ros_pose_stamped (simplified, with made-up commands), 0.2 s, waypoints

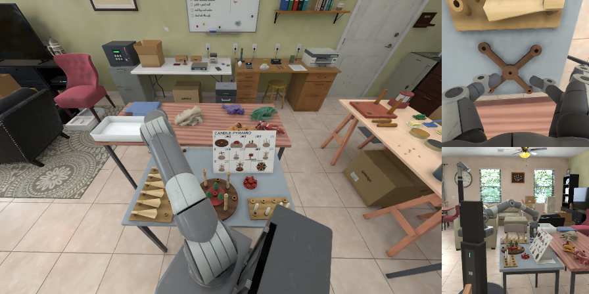R 671 -401 78, 2 2 -100, 93 38 3, 57, tips 0 -41 166, 30 118 163, 0 39 167, -30 124 157. Base. Head -61 44. Camera -19 85 863, 35 -62 -70, -87 -49 0
pose: {position: {x: 0.6714, y: -0.4005, z: 0.0778}, orientation: {x: 0.558, y: 0.830, z: 0.014, w: 0.005}}
gripper: {position: 0.0566}
thumb: {thumb_x: 0.0000, thumb_y: -0.0411, thumb_z: 0.1655}
index: {index_x: 0.0303, index_y: 0.1183, index_z: 0.1625}
middle: {middle_x: 0.0000, middle_y: 0.0388, middle_z: 0.1671}
ring: {ring_x: -0.0303, ring_y: 0.1243, ring_z: 0.1574}
base: {forward: 0.0000, left: 0.0000, turn_left: 0.000}
head: {pan: -1.058, tilt: 0.774}

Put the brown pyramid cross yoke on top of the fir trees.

pose: {position: {x: 0.6688, y: -0.4223, z: 0.0357}, orientation: {x: 0.556, y: 0.831, z: 0.014, w: 0.011}}
gripper: {position: 0.0572}
thumb: {thumb_x: 0.0000, thumb_y: -0.0414, thumb_z: 0.1657}
index: {index_x: 0.0303, index_y: 0.1243, index_z: 0.1566}
middle: {middle_x: 0.0000, middle_y: 0.0392, middle_z: 0.1674}
ring: {ring_x: -0.0303, ring_y: 0.1243, ring_z: 0.1571}
base: {forward: -0.0001, left: 0.0000, turn_left: 0.001}
